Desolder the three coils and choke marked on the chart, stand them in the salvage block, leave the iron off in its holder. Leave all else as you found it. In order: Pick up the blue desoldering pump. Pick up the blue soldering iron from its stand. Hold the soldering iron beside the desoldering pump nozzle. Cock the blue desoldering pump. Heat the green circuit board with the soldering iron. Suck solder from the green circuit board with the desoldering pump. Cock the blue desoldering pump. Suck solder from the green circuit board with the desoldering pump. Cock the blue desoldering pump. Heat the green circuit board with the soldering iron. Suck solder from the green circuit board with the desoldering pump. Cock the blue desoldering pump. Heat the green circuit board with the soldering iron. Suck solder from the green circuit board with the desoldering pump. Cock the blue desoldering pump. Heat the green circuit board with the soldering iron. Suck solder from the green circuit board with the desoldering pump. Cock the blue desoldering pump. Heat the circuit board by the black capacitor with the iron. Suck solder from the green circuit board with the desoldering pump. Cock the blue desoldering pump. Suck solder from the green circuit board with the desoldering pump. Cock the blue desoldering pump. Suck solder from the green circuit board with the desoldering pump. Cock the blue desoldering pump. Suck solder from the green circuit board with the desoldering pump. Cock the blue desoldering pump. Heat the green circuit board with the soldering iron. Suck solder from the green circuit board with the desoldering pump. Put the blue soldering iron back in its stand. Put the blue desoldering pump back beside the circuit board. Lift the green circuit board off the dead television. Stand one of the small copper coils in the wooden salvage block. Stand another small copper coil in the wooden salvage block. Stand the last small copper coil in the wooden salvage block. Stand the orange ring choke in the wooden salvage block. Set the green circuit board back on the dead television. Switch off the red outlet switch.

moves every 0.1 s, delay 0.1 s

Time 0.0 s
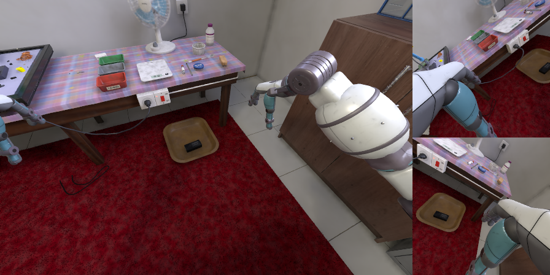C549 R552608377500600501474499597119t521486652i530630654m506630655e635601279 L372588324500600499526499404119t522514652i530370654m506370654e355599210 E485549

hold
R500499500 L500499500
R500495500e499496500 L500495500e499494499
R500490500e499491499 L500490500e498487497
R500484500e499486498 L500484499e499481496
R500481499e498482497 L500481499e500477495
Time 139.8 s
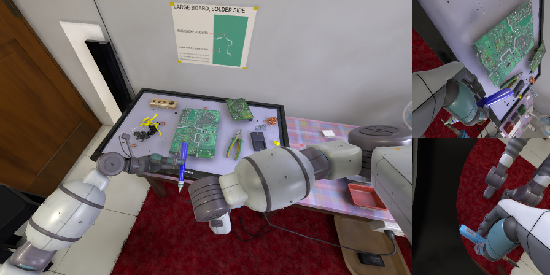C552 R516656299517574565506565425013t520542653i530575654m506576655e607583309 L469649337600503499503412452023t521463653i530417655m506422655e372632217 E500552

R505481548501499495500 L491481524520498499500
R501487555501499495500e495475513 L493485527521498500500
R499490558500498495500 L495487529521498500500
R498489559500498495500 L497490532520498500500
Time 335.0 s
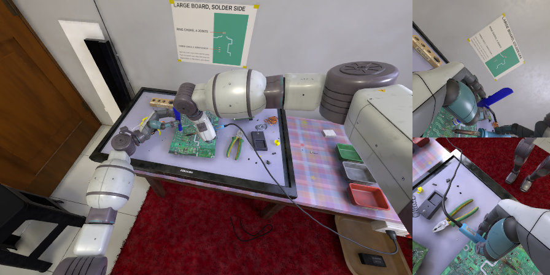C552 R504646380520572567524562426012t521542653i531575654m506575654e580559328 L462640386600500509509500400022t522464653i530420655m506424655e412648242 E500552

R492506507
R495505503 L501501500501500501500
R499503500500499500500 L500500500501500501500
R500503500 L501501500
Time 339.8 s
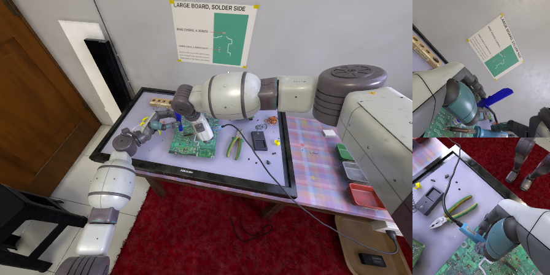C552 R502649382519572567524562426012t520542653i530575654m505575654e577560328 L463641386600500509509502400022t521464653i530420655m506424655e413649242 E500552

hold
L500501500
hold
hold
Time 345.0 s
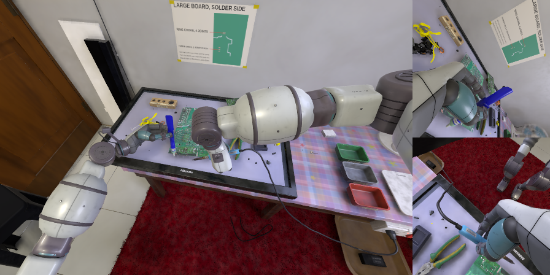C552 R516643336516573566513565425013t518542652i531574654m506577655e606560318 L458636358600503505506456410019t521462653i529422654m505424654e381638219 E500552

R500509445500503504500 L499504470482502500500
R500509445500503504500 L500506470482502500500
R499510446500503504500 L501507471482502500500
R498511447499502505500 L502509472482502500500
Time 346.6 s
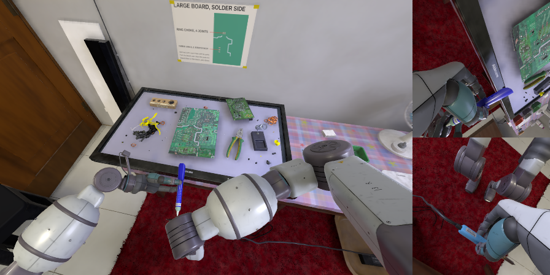C552 R491685280511575565490566426013t519542652i529574654m507577655e584605307 L469663315600500496500401486019t521462653i529422654m505424654e369629207 E500552

R493537504e494512493 L519522489
R498520514500500501500 L519521493
R500505524 L516520495
R501500529 L510518498
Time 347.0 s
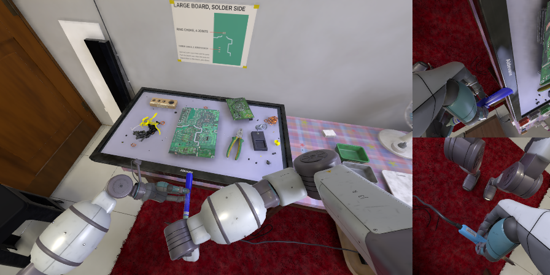C552 R488699283510575565489566426013t519542652i529575654m507577655e581609304 L478674310600499496499400494019t520462653i529422654m505424654e375633207 E500552

R501500526 L504514499
R501500515
hold
hold
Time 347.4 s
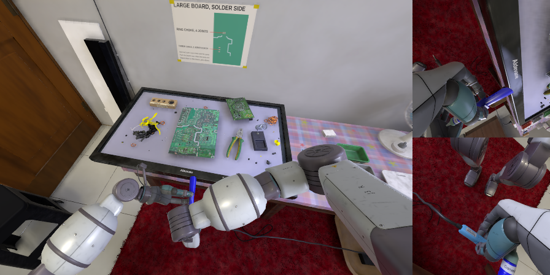C552 R488699291510575565489566425013t519542652i529575654m507577655e582607306 L479678310600500495499400494019t520462653i529422654m505424654e376634206 E500552

hold
R500500508 L499501503498500501500
R500500516 L498502505496500500500
R500500520 L498502506496500500500
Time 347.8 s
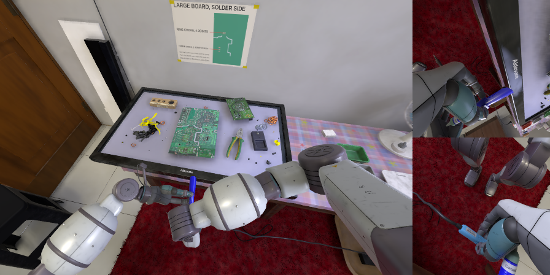C552 R488699293510575565489566425013t519542652i529575654m507577655e583606307 L479678311600500496500400495019t520462653i529422654m505424654e376635208 E500552

R500500517e501492506 L500502505497499500500
R500499514 L501500506498499500500
R500499513 L501499508499500500500
R501500514 L500499511
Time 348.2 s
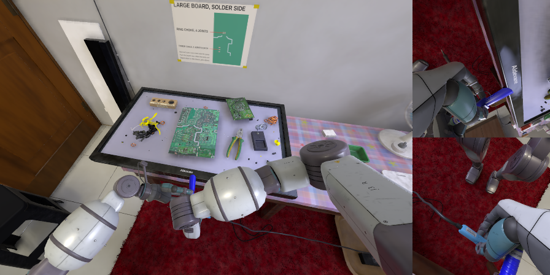C552 R488699299510575565489566425013t519542652i529575654m507577655e583603308 L479679313600500496500400499019t520462653i529422654m505424654e377635210 E500552

R501501517 L500498513
R501501519 L501498515
R500500521 L500498516
R501501522t506529488m500488495 L501498516
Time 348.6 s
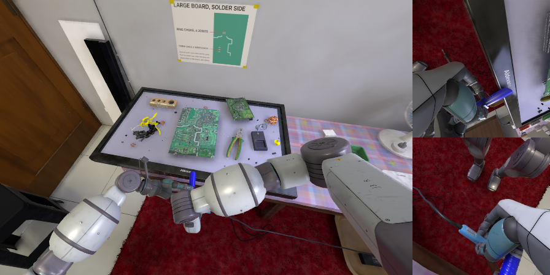C552 R488699305509574566490567426013t519542652i529575654m507577655e583601309 L479678318600500496500400499019t520461653i529421654m505423655e378636215 E500552

R501501521 L501499515
R501501519 L501499512
R501500517 L500499509
R501501514 Lt503489497
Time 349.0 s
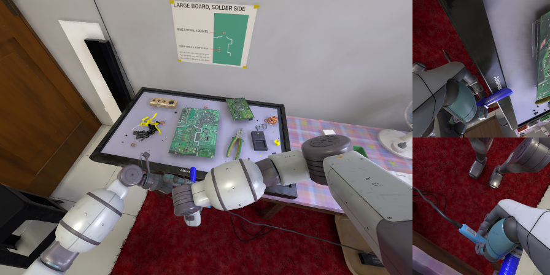C552 R488699310509573567490568427012t520542652i529575654m506576655e583600310 L479678323600500496500400499019t519461653i529421654m505423655e380637219 E500552

R501501512 L500499503
hold
hold
R502502509
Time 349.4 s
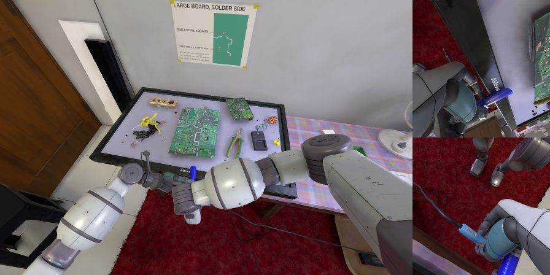C552 R488699312509572568490569428012t520542652i529575654m506576655e583600311 L479678324600500496500400499019t520461653i529421654m505423655e380637220 E500552

hold
hold
hold
hold
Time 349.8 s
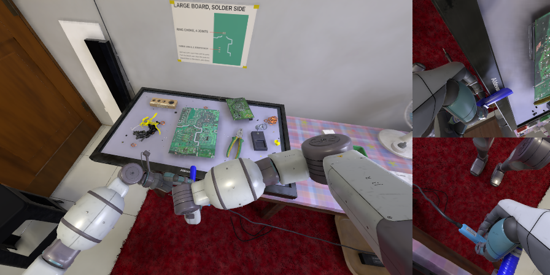C552 R488699312509572569490569428012t520542652i529575654m506576655e583600311 L479678324600500496500400499019t520461653i529421654m505423655e380637220 E500552

L500500501t502494498i500506498m500504499
L500500500500499500500t500499500i500501500m500501500
L500501499500498500500t500501500i500499500m500499500
hold
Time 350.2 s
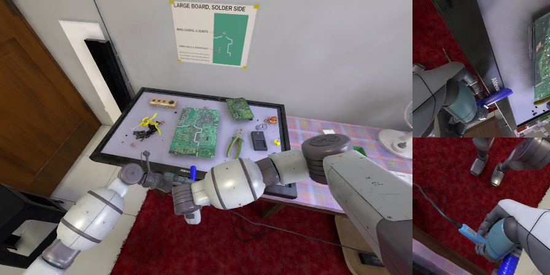C552 R488699312509572569491569428012t520542652i529575654m506576655e583600311 L479678324600500497500400499021t520462653i529419655m505422655e380637219 E500552

L500501499t500501500i500501500m500499500
Li500501500m500499500
Lt500504500i500498500m500496500
Li500498499
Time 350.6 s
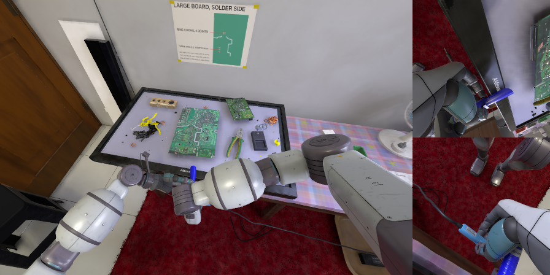C552 R488699312509572569491569429012t520542652i529575654m506576655e583600311 L479678323600500498500400499024t520463653i529417655m505421655e380637218 E500552

Lt500502500
Lt502495500m501506499
L501502500i500499500
Lt501495500i500498501m500506500
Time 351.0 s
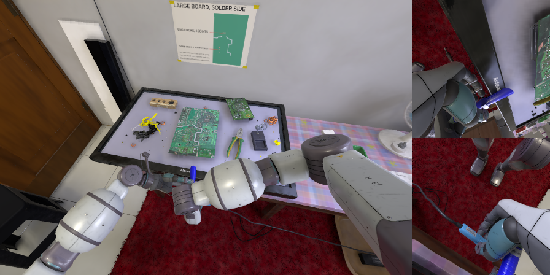C552 R488699312509572569491569429012t520542652i529575654m506576655e583600311 L479678323600500498500400499026t521464653i529415654m506421655e380637218 E500552

Lt501500500m500500499
Lt501496499i500502500m500500499
hold
Lt500496499i500503499m500502500
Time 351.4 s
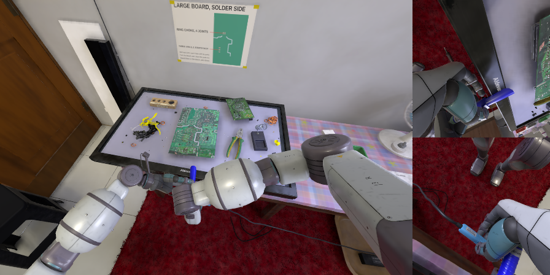C552 R488699312509572569491569429012t520542652i529575654m506576655e583600311 L479679323600500498500400499024t521463653i529415655m506422654e380637218 E500552

R501501508
R501501500 L500501500
R501501490 L500501499
R501501480 L500501499
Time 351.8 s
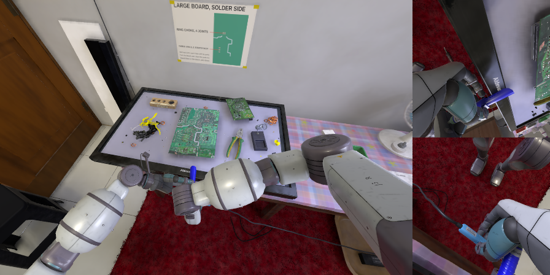C552 R488699311509572569490569428012t520542652i529575654m506576655e583601310 L479679323600500498500400499023t520463653i529417654m506422654e380637218 E500552

R500500471e500506496
R499499463e498508495 L500498499
R500497459 L500495499
R507488460 L498484500
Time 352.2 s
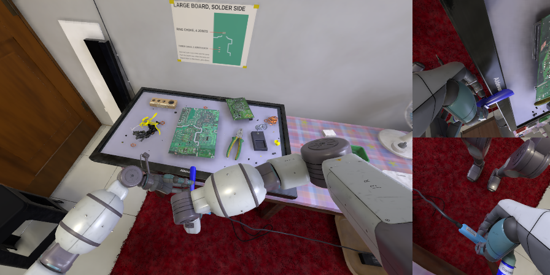C552 R488699298510575565489566426012t520542652i529575654m506576655e583604307 L479679322600500498500400499023t521463653i529416654m506422655e379637217 E500552

R516476469 L495472501
R523464486500499498500 L493465504502500500500
R528456501500498496500 L492466506504500500500
R529451511500497495500 L491469511510500500500
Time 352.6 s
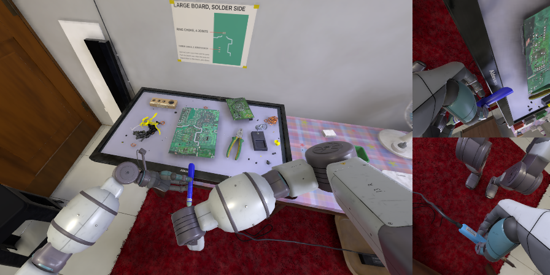C552 R495689288510575565491566425012t520542652i529575654m506576655e590600308 L477668323600501498500400497023t521462653i529416654m506422655e375634218 E500552

R531451514499497494500e523462513 L489472515516499500500
R531451514499498494500e522461512 L489473518520499500500
R530451515500498494500e522460510 L489474519521499500500
R529452516500498494500 L489474520520498500500
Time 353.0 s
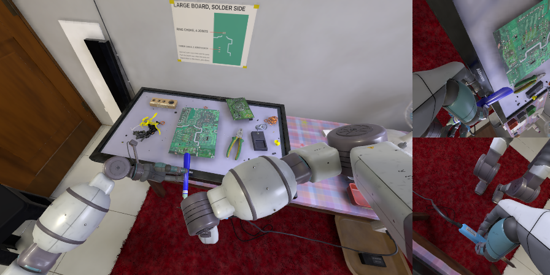C552 R507669293512575565498565424012t520542652i529575654m506576655e600584312 L473656330600502499501403475023t521462653i529416654m506422655e373632217 E500552

R527454520500498494500 L489475520520498500500
R522462527500498494500 L489475520520498500500
R516469536500498495500 L490476521520499500500
R508479547500498495500 L491479523520498500500
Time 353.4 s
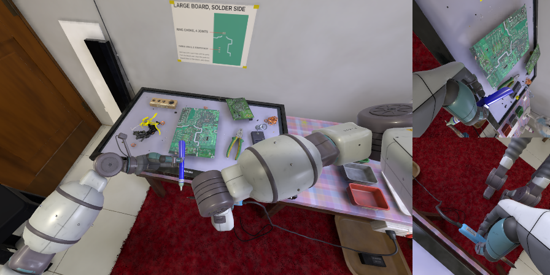C552 R517652302515575565506565424012t520542652i529575654m506576655e608570314 L468647338600503501503414449023t521462653i529416654m506422655e373632216 E500552

R503485554500498496500 L493482526521498500500
R500489558500498496500 L495486530521498500500
R499490559500499496500e493479510 L496488533520498500500
R498490559501499496500e489480511 L497491535520498500500
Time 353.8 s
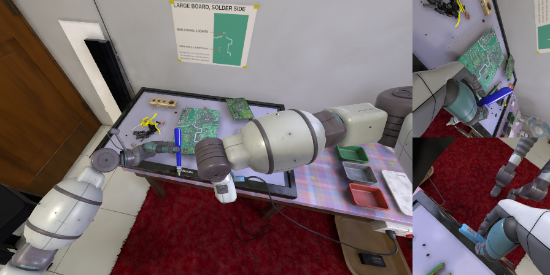C552 R519646323517574565511564424012t520542652i529575654m506576655e607561317 L466640349600503503504432426023t521462653i529416654m506422655e377636219 E500552

R498491559501498496500e488483510 L498494537520498500500
R498490559500497497500e487486509 L499494538520498500500
R499490559500498497500e487487509 L499495538520498500500
R499490558500498497500e486488509 L499495538520498500500
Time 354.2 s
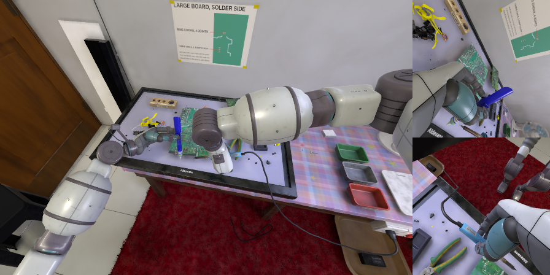C552 R518642347520574565516563424012t521542652i529575654m506575655e603555320 L465637364600502505506455411023t521462653i529416654m506422655e387640227 E500552

R498491558501498497500e482489510 L499495538520498500500
R495495554501498497500t503529489m500490496 L499495538520498501500
R491499549501498497500 L499496537520497501500
R486505538 L499498534518497500500
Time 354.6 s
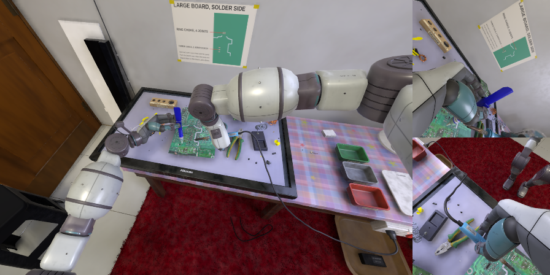C552 R517639369522573565520562424012t521542652i529575654m506575654e594552324 L464634379600501507507482402023t521462653i529416654m506422655e400645238 E500552

R481511527501499499500 L499503527515498500500
R476517518 L499511517509499500500
R475518515 L500517507
R483512509 L500514501
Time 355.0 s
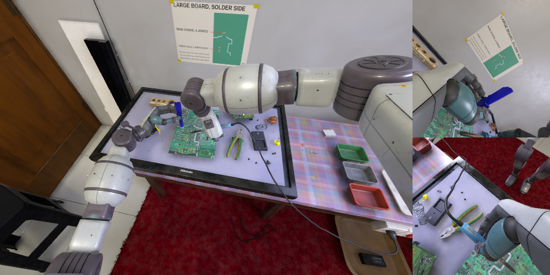C552 R509644380522573565522561424012t521542653i529575654m506575654e582557328 L464637389600500509509500400023t521462653i529416654m506422655e410647245 E500552

hold
hold
hold
Rt501529489
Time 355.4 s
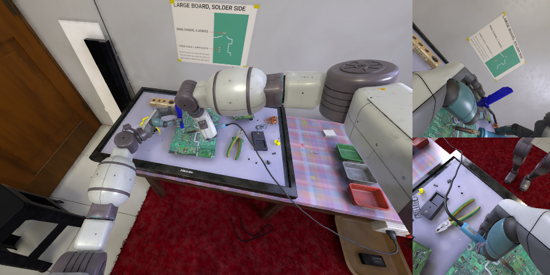C552 R506646382522572566522562424012t521542653i529575654m506575654e581558328 L464639389600500509509500400023t521462653i529416654m506422655e411647245 E500552

hold
hold
R500500500
R498501502500499500500
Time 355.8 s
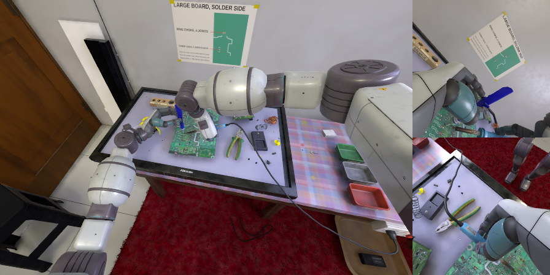C552 R506646382522572566522562425012t521542653i529575654m506575654e581558328 L464639389600500509509500400023t521462653i529416654m506422655e411647244 E500552

R494504506499497499500 L501501500
R492506507499496498500e485499504 L501501501500500501500
R494506505 L501502501
R497504502 L501501501
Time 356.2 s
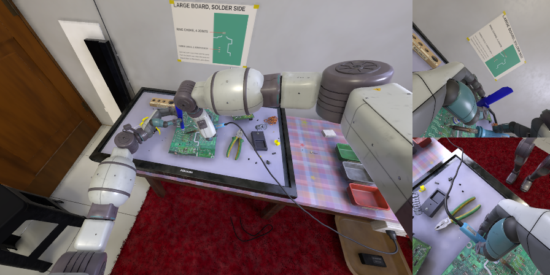C552 R504648384521573566525561425012t521542653i529575654m506575654e577558329 L465640389600501509509500400023t521462653i529416654m506422655e410647245 E500552

R500503500 L502502500500500501500
R500502499
R500502499 L501501500500500501500
R499501499 L500501500500500501500
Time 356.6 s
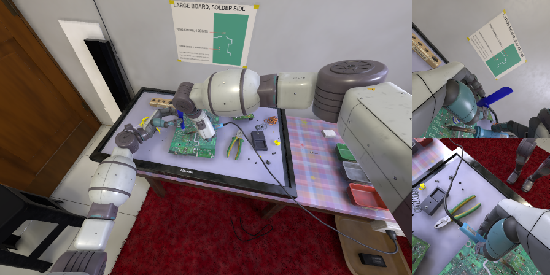C552 R504649384521572566526561425012t521542653i529575654m506575654e576558329 L465640389600502509509500400023t521462653i529416654m506422655e410647245 E500552

R499500499
Rt500529488
L500500500
hold
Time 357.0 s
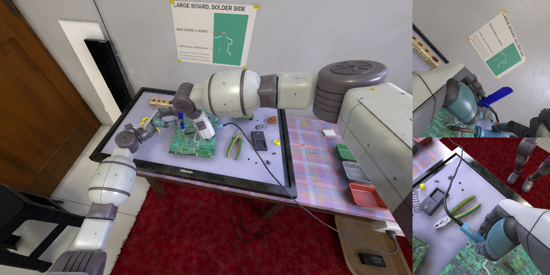C552 R504649384521572566525561425012t521542653i529575654m506575654e576558329 L465641389600502509509500400023t521462653i529416654m506422655e410647245 E500552

Lt499498499
hold
hold
hold
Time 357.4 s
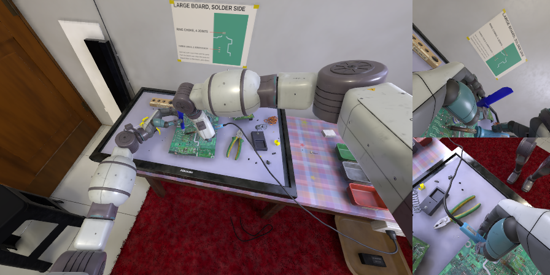C552 R504649384521572566525561425012t521542653i529575654m506575654e576558329 L465641389600502509509500400023t520462653i529416654m506422655e410647245 E500552

hold
hold
hold
hold
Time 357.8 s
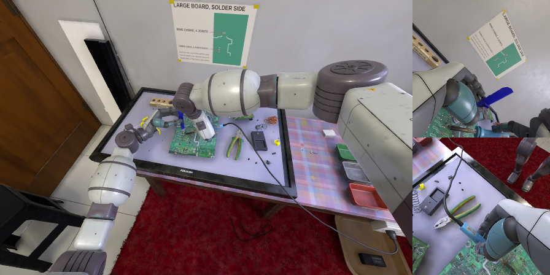C552 R504649384521572566525561425012t521542653i529575654m506575654e576558329 L465641389600502509509500400023t520462653i529416654m506422655e410647245 E500552

hold
hold
Rt499529488m501491496
hold
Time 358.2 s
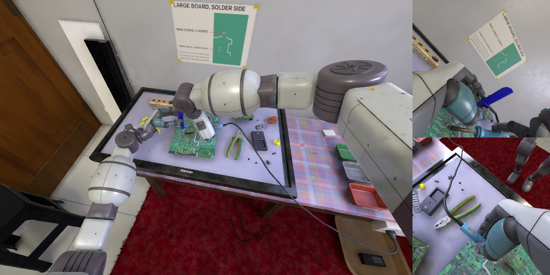C552 R504649384521572566525561425012t521542653i529575654m506575654e576558329 L465641389600502509509500400023t520462653i529416654m506422655e410647245 E500552

L500501500
hold
hold
hold
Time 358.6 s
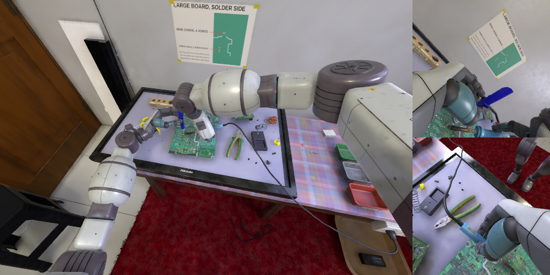C552 R504649384521572566525561425012t520542653i529575654m506575654e577558329 L465641389600502509509500400023t520462653i529416654m506422655e410647245 E500552

hold
hold
hold
Lt501497500
